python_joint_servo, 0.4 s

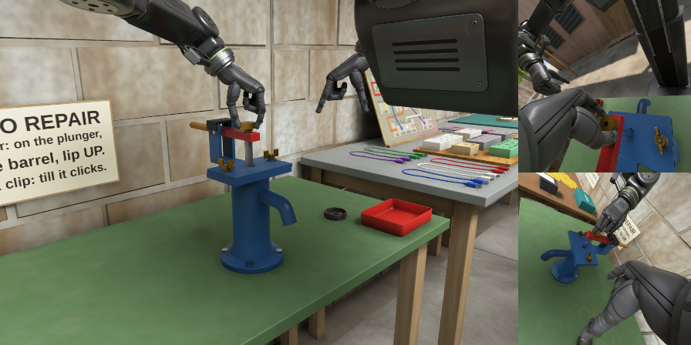R joints 96 66 -104 129 75 -46 19, 432 -155 312, 0 0 -100, 65 76 0, 60, tips 12 -10 103, 13 88 104, 5 36 62, -8 34 55, -18 33 50. L joints 92 30 -103 84 131 -70 -83, 479 54 295, 1 0 -100, 60 80 0, 13, tips 14 -21 104, 12 -57 105, 5 -38 53, -8 -36 47, -18 -35 43. Torso joints 803. Base. Camera -193 462 414, 81 -52 -27, -55 -84 -2
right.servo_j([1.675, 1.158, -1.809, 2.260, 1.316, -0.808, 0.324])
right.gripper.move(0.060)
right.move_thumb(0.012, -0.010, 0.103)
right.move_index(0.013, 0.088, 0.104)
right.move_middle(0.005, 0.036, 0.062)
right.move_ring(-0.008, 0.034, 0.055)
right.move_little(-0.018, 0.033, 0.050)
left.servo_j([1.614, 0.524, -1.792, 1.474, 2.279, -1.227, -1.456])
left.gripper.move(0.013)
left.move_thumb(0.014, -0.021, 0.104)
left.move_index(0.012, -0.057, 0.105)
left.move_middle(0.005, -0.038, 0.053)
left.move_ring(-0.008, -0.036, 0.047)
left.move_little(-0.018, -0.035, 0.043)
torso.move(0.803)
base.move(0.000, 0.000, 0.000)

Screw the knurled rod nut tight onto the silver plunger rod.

right.move_thumb(0.012, -0.011, 0.104)
right.move_index(0.013, 0.089, 0.104)
right.move_middle(0.006, 0.037, 0.063)
right.move_little(-0.018, 0.033, 0.049)
left.servo_j([1.606, 0.505, -1.784, 1.445, 2.286, -1.270, -1.500])
left.gripper.move(0.016)
left.move_thumb(0.014, -0.019, 0.104)
left.move_index(0.012, -0.058, 0.105)
left.move_middle(0.005, -0.037, 0.054)
left.move_ring(-0.009, -0.035, 0.047)
